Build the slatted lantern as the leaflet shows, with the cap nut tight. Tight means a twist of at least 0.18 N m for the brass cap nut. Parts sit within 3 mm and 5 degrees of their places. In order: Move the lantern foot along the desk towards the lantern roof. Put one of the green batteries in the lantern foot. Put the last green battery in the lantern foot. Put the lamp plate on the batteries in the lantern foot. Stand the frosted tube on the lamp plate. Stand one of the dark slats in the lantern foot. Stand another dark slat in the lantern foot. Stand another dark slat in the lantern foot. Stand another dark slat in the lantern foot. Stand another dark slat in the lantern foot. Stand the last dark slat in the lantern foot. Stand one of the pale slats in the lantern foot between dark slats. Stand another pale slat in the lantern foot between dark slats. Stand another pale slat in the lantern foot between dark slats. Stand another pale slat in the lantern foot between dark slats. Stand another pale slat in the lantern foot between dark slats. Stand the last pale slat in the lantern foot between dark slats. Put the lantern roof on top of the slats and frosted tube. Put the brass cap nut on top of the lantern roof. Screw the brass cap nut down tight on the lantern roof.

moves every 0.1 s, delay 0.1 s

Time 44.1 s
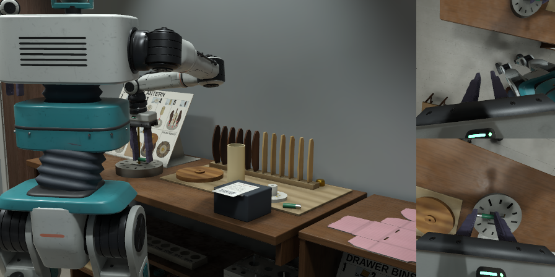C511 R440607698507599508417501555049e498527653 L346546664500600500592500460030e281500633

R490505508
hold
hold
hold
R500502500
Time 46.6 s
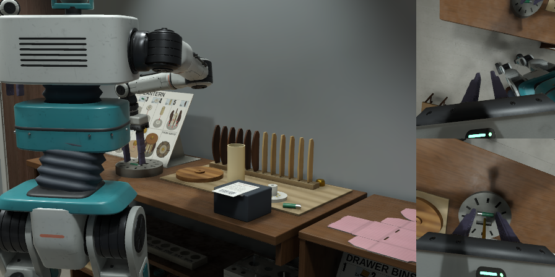C511 R434608702507599510417500556058e492528655 L346546664500600500592500460030e281500633

R503442499
R504438497
R506440495e509468500
R509447493e511469498
R512455490
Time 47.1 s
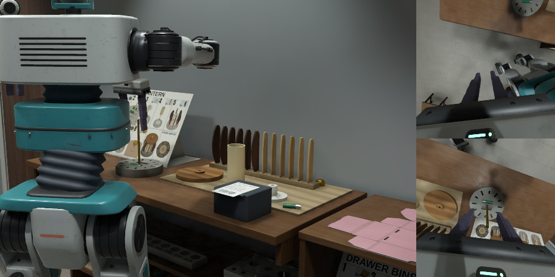C511 R436577700506599511417499556066e497513656 L346546664500600500592500460030e281500633

R515467488499502500500
R519479485499505500500
R526491479499509500500
R534501473499514500500
R542508466499521500500
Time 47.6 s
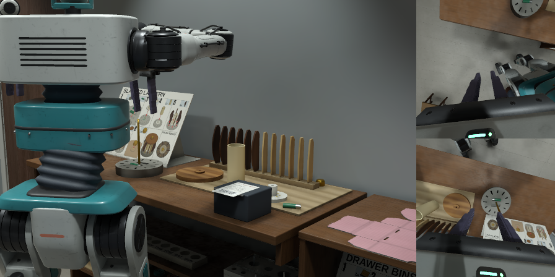C511 R448564691507599510423499564066e507505651 L346546664500600500592500460030e281500633

R547512462498527501500
R549516460498530501500
R549518460498533501500e541507458
R548519460498536501500e539505453
R547520460498538501500
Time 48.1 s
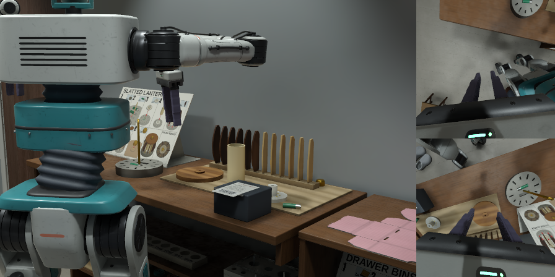C511 R473571670508600504468499595066e530510632 L346546664500600500592500460030e281500633

R547521460499539501500
R548520461499540501500
R547520461500541502500
R547520462500542502500
R547520461500541501500
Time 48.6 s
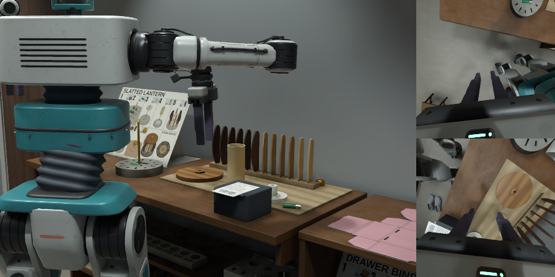C511 R499583648505600498543499590066e546513598 L346546664500600500592500460030e281500633

R546519461500541501500
R547519462501540501500
R547520462501538500500
R547520462501536500500
R547519463501535500500e484486457
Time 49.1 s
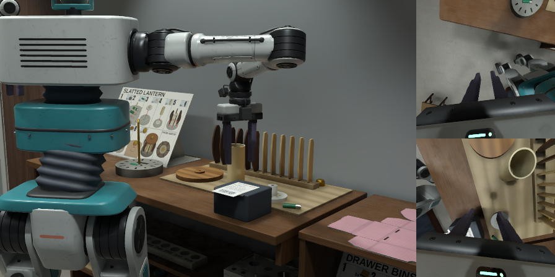C511 R525594627501600497594500535066e545506562 L346546664500600500592500460030e281500633

R548519463501532500500e484491465
R547520463501529499500e485492470
R545521464501525499500e488495479
R541520467501520499500e491497485
R531518475501513499500
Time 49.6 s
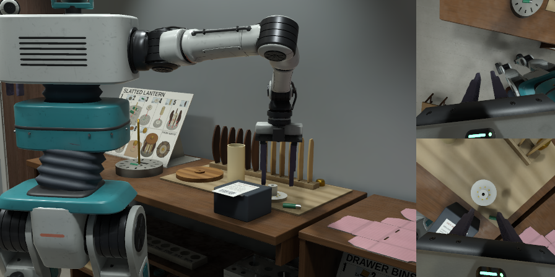C511 R550605606500600500598500480066e537501543 L346546664500600500592500460030e281500633

R520516484500507500500
R511509492
hold
hold
R499500500500500499500
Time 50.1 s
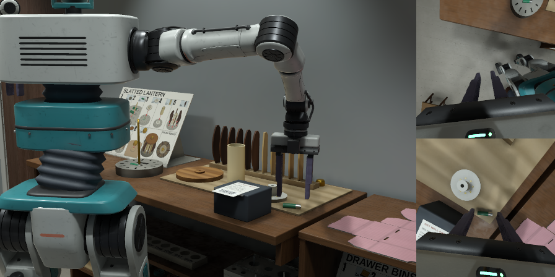C511 R558610600499600500596501471066e536501542 L346546664500600500592500460030e281500633

hold
R500500500
R500502500
R500512499500497500500
R499521498500494500500
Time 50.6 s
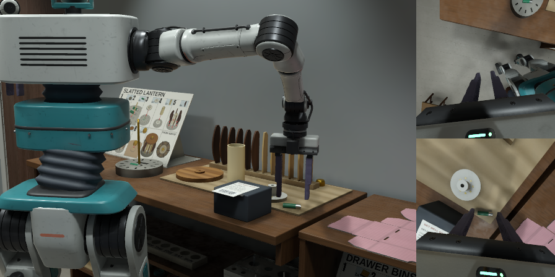C511 R558611600500600500596500471066e536501542 L346546664500600500592500460030e281500633

R499515499
R500505500
hold
R500500500500500500474
hold
hold
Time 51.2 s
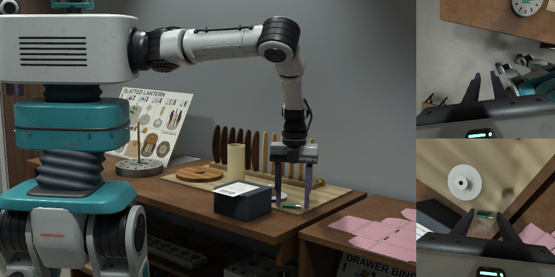C511 R558617600500600500597500476066e538502545 L346546664500600500592500460030e281500633

hold
hold
hold
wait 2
R499488501
R496476504
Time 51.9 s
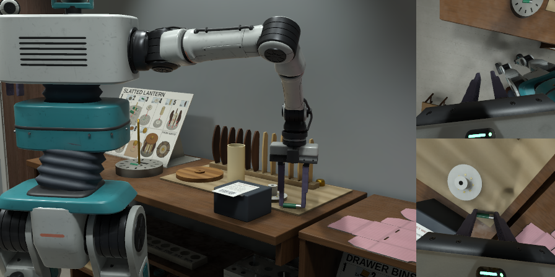C511 R558616600500600500597500476049e538502545 L346546664500600500592500460030e281500633

R487474512e496499494
R477478523499501500500e501504501
R469481534499502501500e508505513
R462483541499503501500e514506525
R458486544499503501500e517508533
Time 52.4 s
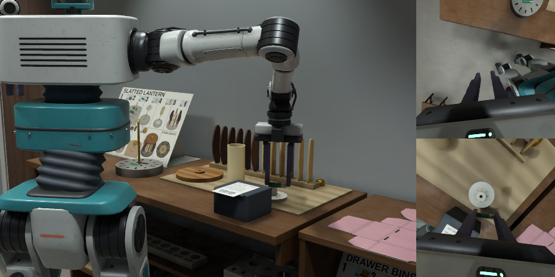C511 R547603612500600499596500473049e537502544 L346546664500600500592500460030e281500633

R457489544499503501500e517513539
R457491544499504501500
R457493545499505501500
R456496546499504501500
R456498545499504501500
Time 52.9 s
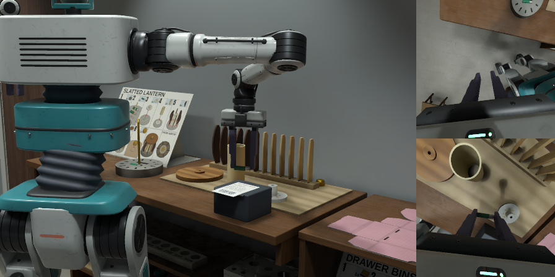C511 R523598636499600497594500466049e546508567 L346546664500600500592500460030e281500633

R457500545499505501500
R457501545499505501500e494512563
R457502545499505501500e488508563
R456503545499505501500
R456504545499504501500
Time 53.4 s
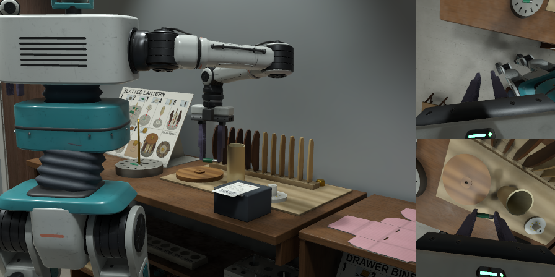C511 R499598662497600493591500458049e545515603 L346546664500600500592500460030e281500633

R456504545500504501500
R456503545500505501500
R456503544500505501500
R456504543500504501500e459506544
R455505543500503501500e455504541
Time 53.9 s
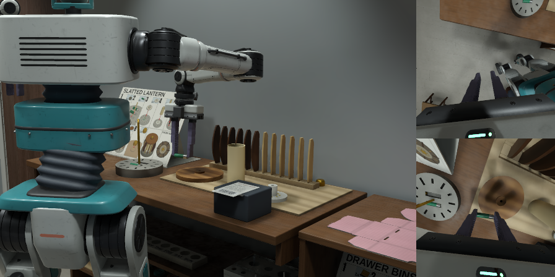C511 R475601686495599491587499450049e528521633 L346546664500600500592500460030e281500633

R453506542500503501500e451507536
R452508539500503501500e447507532
R453510533501503501500
R456512528501502500500
R466514520501501500500
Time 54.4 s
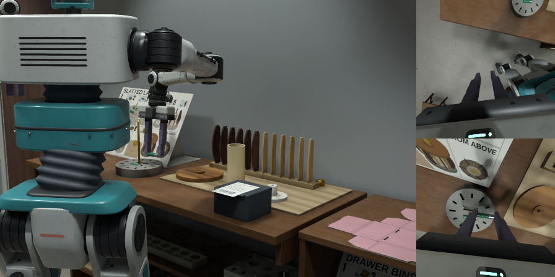C511 R449605706493599489583499445049e500525653 L346546664500600500592500460030e281500633

R478514513
R491509507
hold
hold
hold
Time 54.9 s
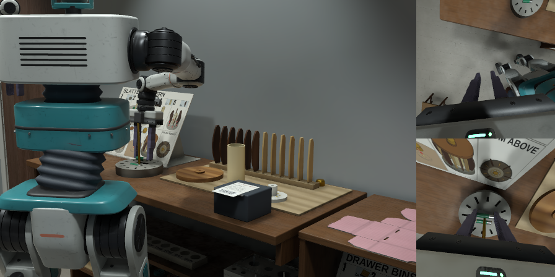C511 R440609711493599490583500444049e485528657 L346546664500600500592500460030e281500633

hold
hold
R500502501
R500504501
R500505501
R500505500
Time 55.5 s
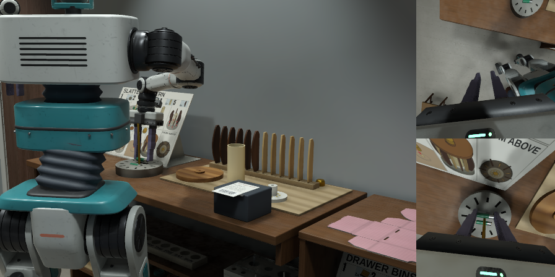C511 R441610712493599490583500444049e485528657 L346546664500600500592500460030e281500633

R500505500
R500505500
hold
hold
R500501500500500500510
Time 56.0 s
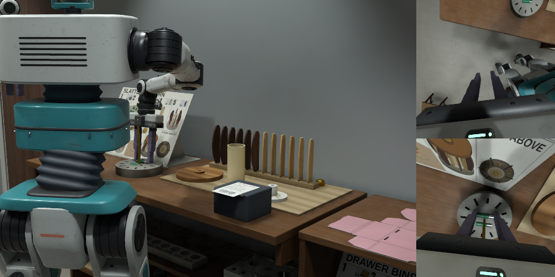C511 R441612712493599490583500444049e484529656 L346546664500600500592500460030e281500633

R500501500500500500509
hold
hold
hold
hold
hold
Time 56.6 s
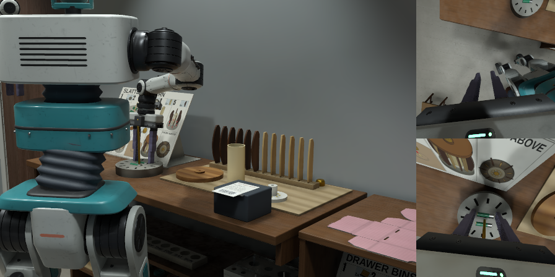C511 R440612712493599490583500444058e485529656 L346546664500600500592500460030e281500633

hold
R501486500
R502470500
R504461499e514478502
R508462497500500500487
R514464497
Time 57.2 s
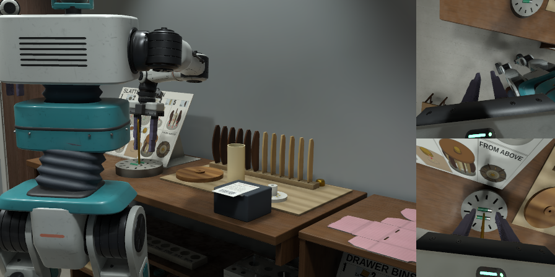C511 R442599711493599491583500444058e489524657 L346546664500600500592500460030e281500633

R518467496500499500500
R523471494
R529476493
R536482492500500499500
R541487491500499499500e532491484
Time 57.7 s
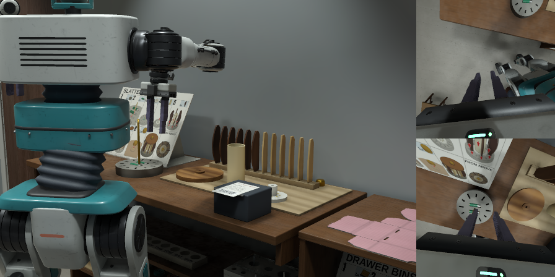C511 R455583708494599491584501445045e501516654 L346546664500600500592500460030e281500633

R548492489500499499500e535493480
R553496488500499499500e536497476
R557499486500499499500e536497473
R559500485501499499500
R556500484501499499500
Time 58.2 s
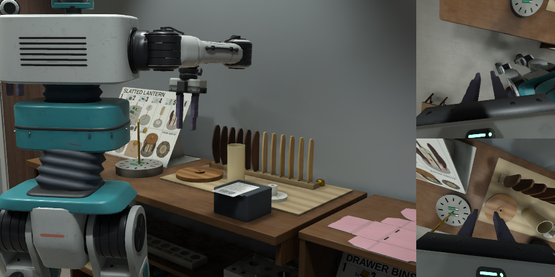C511 R483580702495600493584500447045e521512642 L346546664500600500592500460030e281500633

R552500483500499499500
R548501479500498499500
R545501475
R542500470501499499500e524495462
R539500465501499499500
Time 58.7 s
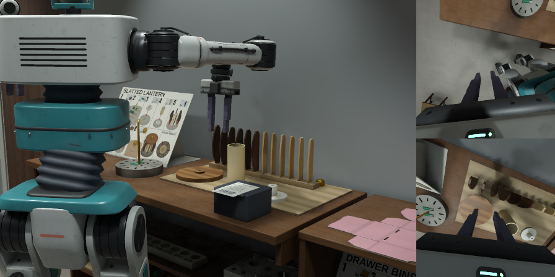C511 R510581690497600495586500449045e536513624 L346546664500600500592500460030e281500633

R535500461501499499500
R531500457
R528500453500499500500
R525500450500499499500
R524500446501499499500
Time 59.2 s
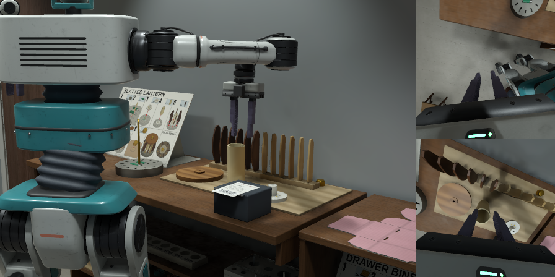C511 R528580666498600497587500450045e547511598 L346546664500600500592500460030e281500633

R524500445
R523502449500499500500
R520506454
R517510459500499500500
R515514464e491497465
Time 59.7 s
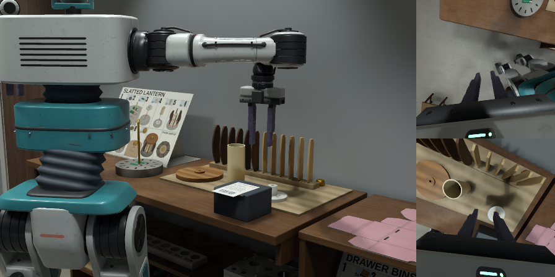C511 R540582638499600499588501452045e546508566 L346546664500600500592500460030e281500633

R513519470e492500474
R511523477500500499500e493498481
R508529482500499499500
R506534485
R504533491
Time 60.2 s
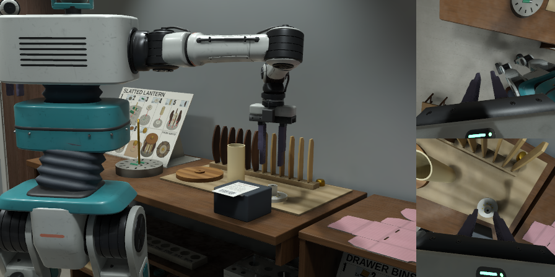C511 R546595624500600499588500453045e542506553 L346546664500600500592500460030e281500633

R502527495
R501515498
hold
hold
hold
R500510500
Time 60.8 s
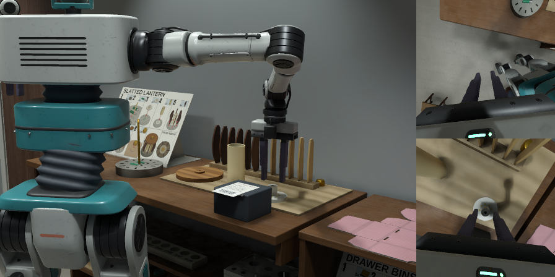C511 R547605622500600499588500453045e543506555 L346546664500600500592500460030e281500633

R500518499501500500473
R499513499
hold
R500500500
hold
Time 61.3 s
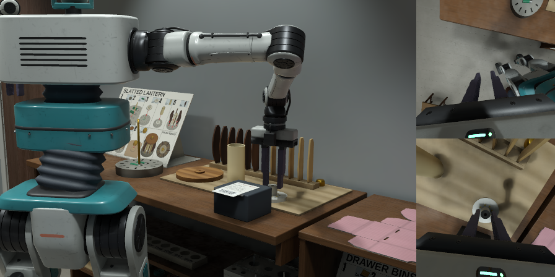C511 R547610622500600500588500453026e543506556 L346546664500600500592500460030e281500633

hold
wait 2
R498487502
R495473504
R486465510e498503495
R476463518499499500500
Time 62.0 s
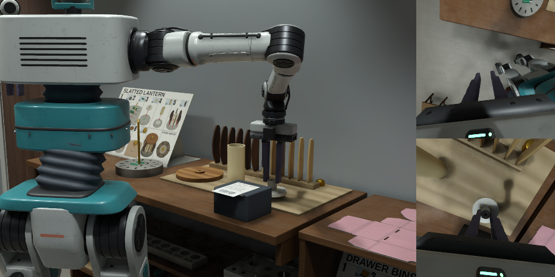C511 R546604623500600501588500453026e542505554 L346546664500600500592500460030e281500633

R468461525
R463461529500499500500
R460461531500499501500
R459462531500499501500
R459463531500498500500
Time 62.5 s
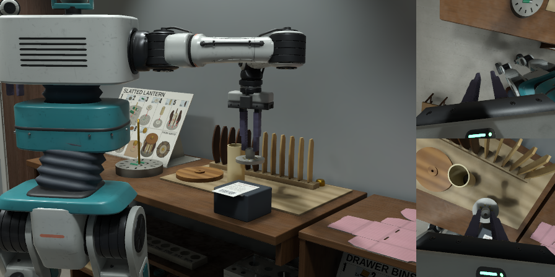C511 R528582636500600500589500455026e546508564 L346546664500600500592500460030e281500633

R460465531
R460468531500499501500
R459471532500499501500e497494556 Le500500500
R457475533500498501500e491490559
R455479534500498500500
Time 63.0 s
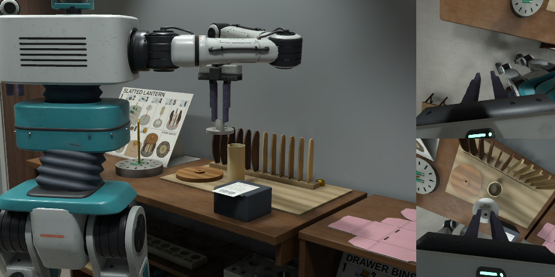C511 R506564654500600500590500457026e548508592 L346546664500600500592500460030e281500633

R453485535
R452489537501498500500
R452494537501498501500
R453498537
R452502537501499501500e463495545
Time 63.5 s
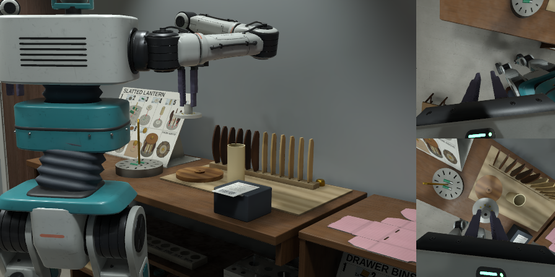C511 R480556673501600499592499460026e535503625 L346546664500600500592500460030e281500633

R450504538501498500500e459495542
R449505539e455498539
R450506539502499501500e452499535
R453508538502499501500
R457508535
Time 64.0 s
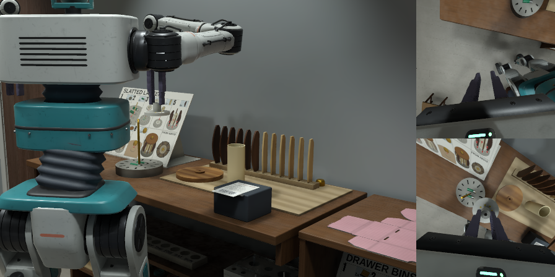C511 R453557694501600499592499462026e511501649 L346546664500600500592500460030e281500633

R468509527501499500500
R479510518
R490507509
R498503503
hold
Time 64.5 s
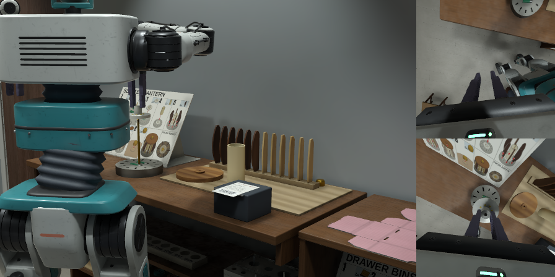C511 R437562707501600500593499463026e493503657 L346546664500600500592500460030e281500633

hold
R500503500
R500506500
R500507500
R501506500
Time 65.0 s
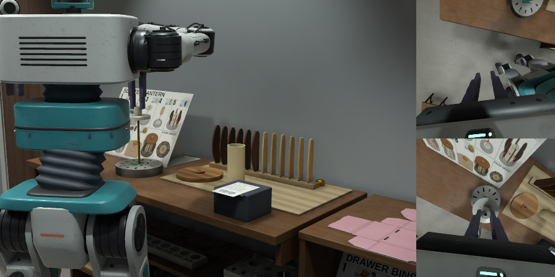C511 R437563707500600500593500463026e493504657 L346546664500600500592500460030e281500633

R501506501
R500505501
R500503500
hold
hold
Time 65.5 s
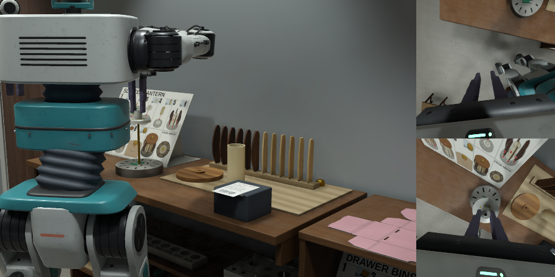C511 R437566707500600500593500463026e493505657 L346546664500600500592500460030e281500633

R500515500
R500531500e502513500
R500539500e502515499
R500540500
R500541500
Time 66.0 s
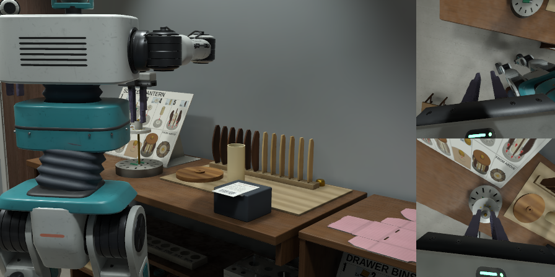C511 R437577707500600500593500463026e494510657 L346546664500600500592500460030e281500633

R500540500
R500539500
R500536500
R500528500
R500519499
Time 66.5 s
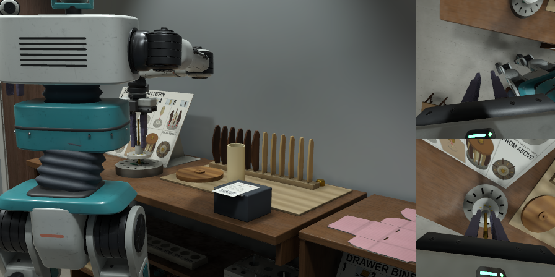C511 R437599707500600500593500463026e492522656 L346546664500600500592500460030e281500633

R500510500
R500503500
hold
hold
R500500500500500500514
hold
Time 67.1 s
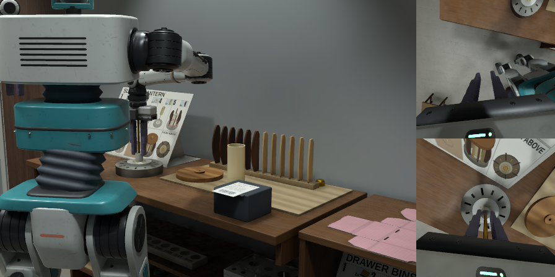C511 R437604707500600500593500463026e492524656 L346546664500600500592500460030e281500633

hold
hold
hold
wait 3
R500484500e503489501
R501466500500500500540e505481502
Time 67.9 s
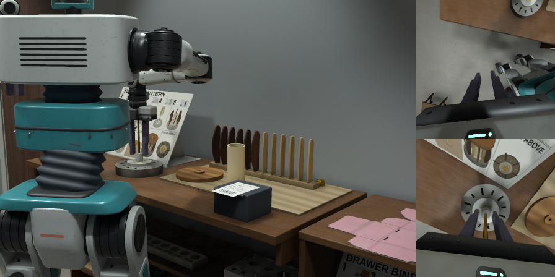C511 R437604707500600500593500463040e492524656 L346546664500600500592500460030e281500633

R503452499e508475501
R505445497500501500500e510472500
R508445496e512472498
R512451494499501500500
R515458492499501500500
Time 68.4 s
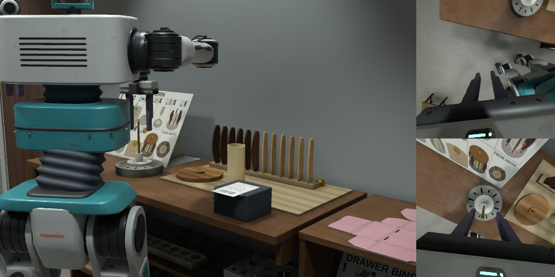C511 R440579706500600501592500462072e497511656 L346546664500600500592500460030e281501633

R519465491499501500500
R522474490
R525481488499501500500
R530488485
R537495482500502499500
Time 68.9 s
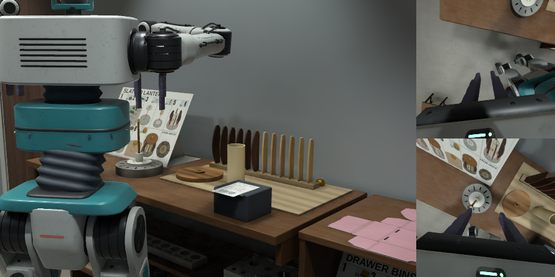C511 R450561700500600501592501460080e507504651 L346546664500600500592500460030e281501633

R545501479e540500472
R553506475499502500500e542501466
R556511473
R555514473499502500500
R554517473499502500500
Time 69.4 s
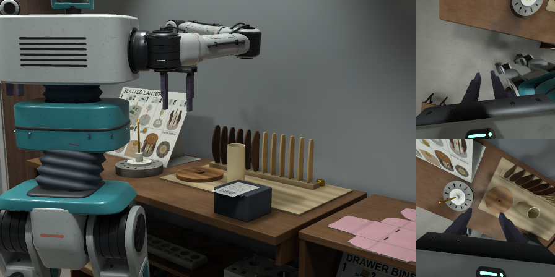C511 R476562688500600501591501458080e529505634 L346546664500600500592500460030e281500633

R554520474499502500500
R554522474
R553524475499501499500
R550524476499502499500
R545524478
